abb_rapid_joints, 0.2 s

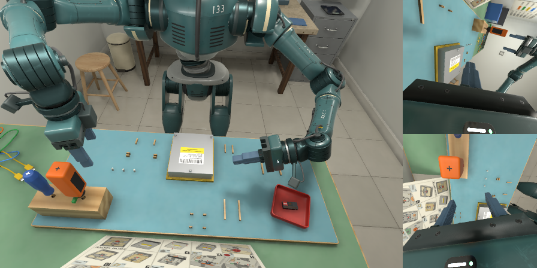R joints 109 35 -105 72 -74 91 -71, 559 -230 270, 1 0 -100, -96 -28 -1, 68. L joints 52 49 -56 83 -49 64 -169, 506 136 172, 1 -93 -37, -1 -37 93, 0. Torso joints 404. Base. Camera 827 26 662, -64 1 -77, -4 100 4
T_ROB_R: MoveAbsJ [109.5,34.6,-104.7,72.0,-74.0,91.4,-70.6], vmax, fine, tool0;
T_ROB_R: g_MoveTo 68.2;
T_ROB_L: MoveAbsJ [52.3,48.6,-56.4,83.3,-48.7,64.4,-168.9], vmax, fine, tool0;
T_ROB_L: g_MoveTo 0.0;
Set_torso [403.8];
Set_base [0.0,0.0,0.0];

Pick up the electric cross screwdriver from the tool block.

T_ROB_R: MoveAbsJ [109.5,31.8,-106.0,60.7,-73.1,93.0,-68.6], vmax, fine, tool0;
T_ROB_L: MoveAbsJ [51.6,47.8,-55.4,81.8,-47.0,65.1,-170.6], vmax, fine, tool0;
Set_base [-0.2,0.0,0.0];
